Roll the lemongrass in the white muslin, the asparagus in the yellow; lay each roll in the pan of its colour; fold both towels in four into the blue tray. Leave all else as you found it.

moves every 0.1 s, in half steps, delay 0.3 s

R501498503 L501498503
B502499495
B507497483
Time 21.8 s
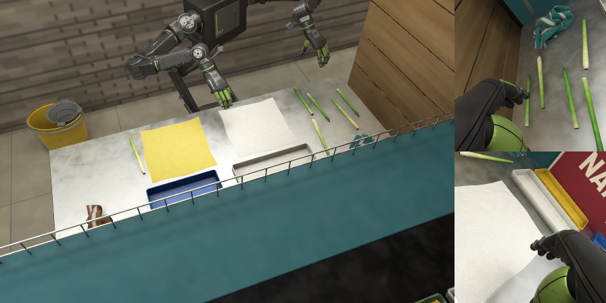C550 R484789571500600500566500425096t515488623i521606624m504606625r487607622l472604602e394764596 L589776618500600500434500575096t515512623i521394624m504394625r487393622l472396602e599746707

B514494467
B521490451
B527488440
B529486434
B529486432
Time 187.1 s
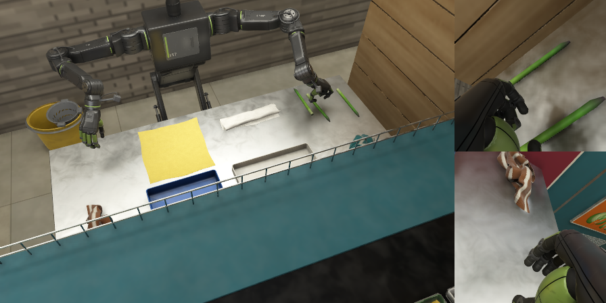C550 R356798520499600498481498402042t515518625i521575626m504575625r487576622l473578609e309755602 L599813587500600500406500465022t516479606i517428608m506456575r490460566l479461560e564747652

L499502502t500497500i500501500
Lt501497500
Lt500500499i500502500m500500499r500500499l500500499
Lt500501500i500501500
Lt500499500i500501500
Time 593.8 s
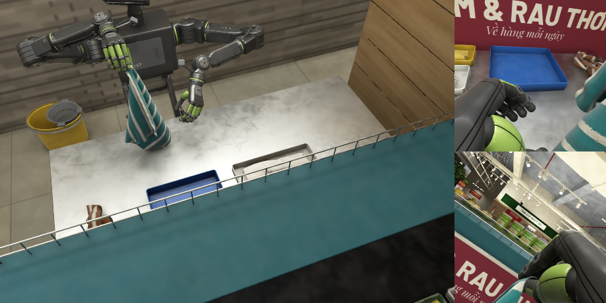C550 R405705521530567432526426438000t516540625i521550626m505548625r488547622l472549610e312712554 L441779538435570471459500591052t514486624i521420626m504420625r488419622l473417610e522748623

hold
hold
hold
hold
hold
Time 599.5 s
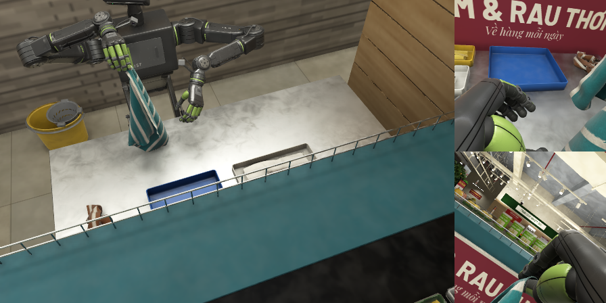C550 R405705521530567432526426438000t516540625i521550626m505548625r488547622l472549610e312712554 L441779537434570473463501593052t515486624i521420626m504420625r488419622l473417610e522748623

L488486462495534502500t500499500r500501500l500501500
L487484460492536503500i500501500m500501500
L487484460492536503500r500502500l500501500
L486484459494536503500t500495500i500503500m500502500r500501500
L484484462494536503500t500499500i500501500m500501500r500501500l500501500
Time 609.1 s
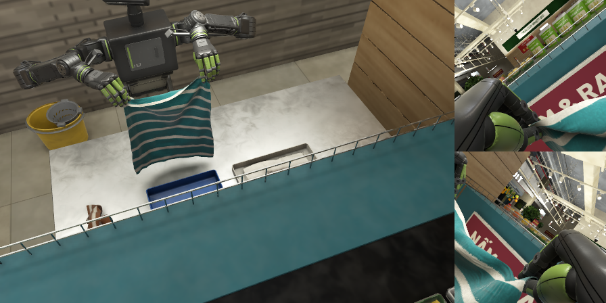C550 R405718494558574465563433462000t515540625i521550625m505548625r488547622l472549610e301734549 L471717517514582444481558579000t516460625i522449626m503452624r488453622l472451609e511728611

hold
hold
L501498503
hold
hold
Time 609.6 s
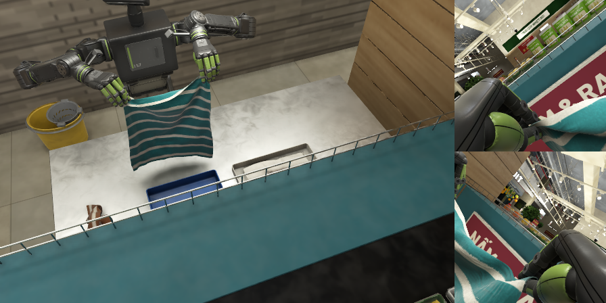C550 R405718494558574465563433462000t515540625i521550625m505548625r488547622l472549610e301734549 L471717517514582444481558579000t516460625i522449626m503452624r488453622l472451609e511728610

hold
hold
hold
hold
hold
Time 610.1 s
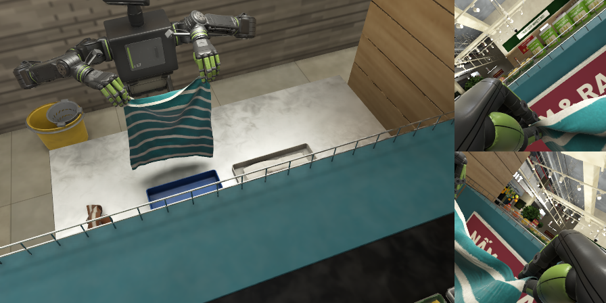C550 R405718494558574465563432462000t515540625i521550625m505548625r488547622l472549610e301734549 L472717517514582444481558579000t516460625i522449626m503452624r488453622l472451609e511728611

hold
hold
hold
hold
hold
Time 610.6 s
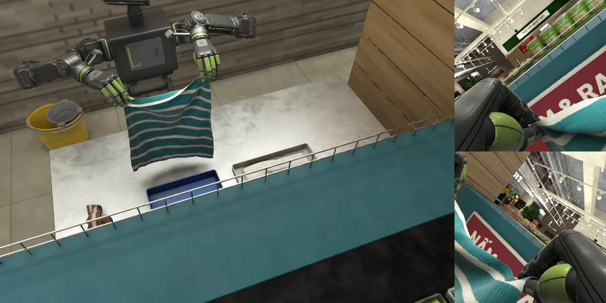C550 R405718494558574465563432462000t515540625i521550625m505548625r488547622l472549610e301734549 L472717517514582444481558579000t516460625i522449626m503452624r488453622l472451609e511728611

hold
hold
hold
hold
R499500497499502502500 L504502497
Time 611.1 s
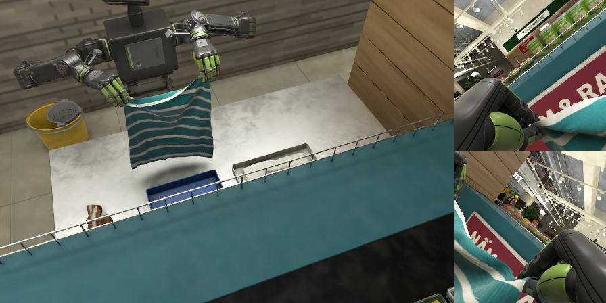C550 R405718494558574465563433462000t515540625i521550625m505548625r488547622l472549610e301734549 L472717517514582444481558579000t516460625i522449626m503452624r488453622l472451609e511728611

R500504491499504502500 L509506491
R501506485502506501500 L515510485
R504510479502506501500 L516510481
R503514477500508500500 L519514481
R501522480501510503500 L518522482502500501500
R496532500503510506500 L510532503504500500500
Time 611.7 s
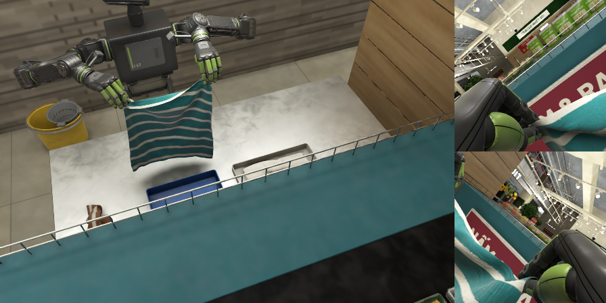C550 R405719491556575464563433459000t515540625i521550625m505548625r488547622l472549610e303734548 L474719514514582444481558579000t516460625i522449626m503452624r488453622l472451609e511729610

R490540524505506507500e480500512 L498540526506500501500
R484542539505504507500 L489544542506500501500
R483540545505502507500 L487542547508500502500
R486542544506502510500 L486542544508500502500
R487544543506502510500 L487544543508498502500e512508520
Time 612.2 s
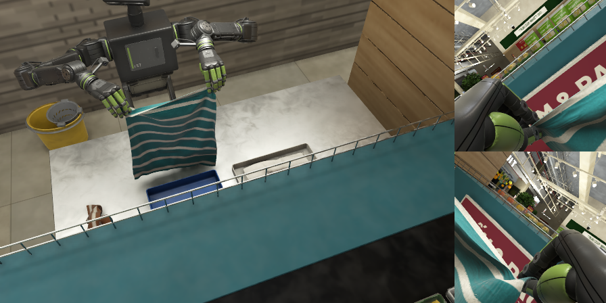C550 R405727490551577462562437454000t515540625i521550625m505548625r488547622l472549610e301734549 L476727513513583447481555581000t516459625i522449626m503452624r488453622l472451609e513732611

R485544542507502508500 L488544541508500502500e511506522
R484544544509502509500 L487542543508500502500
R486542544508502511500 L488542545507500504500
R486542544506504510500 L488542545507500504500
R486544544506502510500 L488544545508500502500
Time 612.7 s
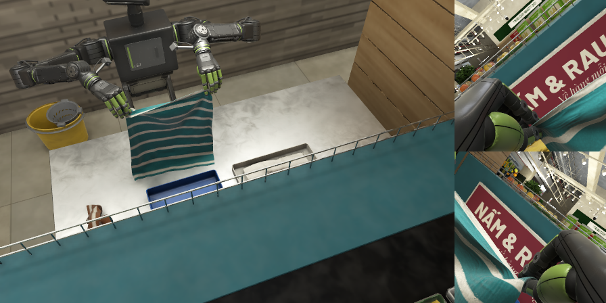C550 R401739501544583465565444449000t515540625i521550626m505548625r488547622l472549610e294737553 L472739525512587452480549585000t516459625i522449626m503452624r488453622l472451609e517735617

R485542542507502508500 L487542543508500502500
R485542542507502508500 L487542543508500502500
R484542544506502510500 L487544543508500502500
R484544544508502511500e489498512 L486544544508500502500
R487544543509502509500e490500511 L487542543508500502500
